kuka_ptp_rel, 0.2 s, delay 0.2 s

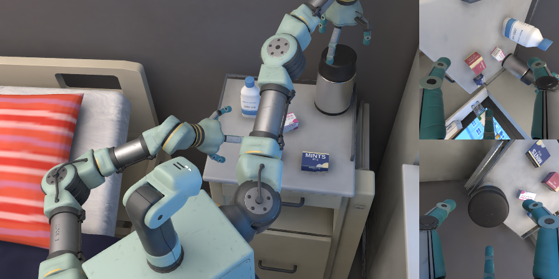R joints 109 42 62 38 38 142 -16, 340 -743 1224, 0 0 -100, 54 84 0, 130, tips 0 -73 147, 63 37 147, -63 37 147. L joints 80 -16 -83 93 -133 61 65, 329 -368 1108, 0 -77 -64, 87 -32 38, 142, tips 0 82 147, 71 -41 147, -71 -41 147. Torso joints 449. Camera -384 81 2194, 54 -28 -79, -56 -82 -9

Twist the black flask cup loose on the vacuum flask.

R: PTP_REL {A1 -1.38, A2 -0.44, A3 0.88, A4 2.56, A5 0.45, A6 -0.81, A7 -1.21}
R: GRIP(130.7)
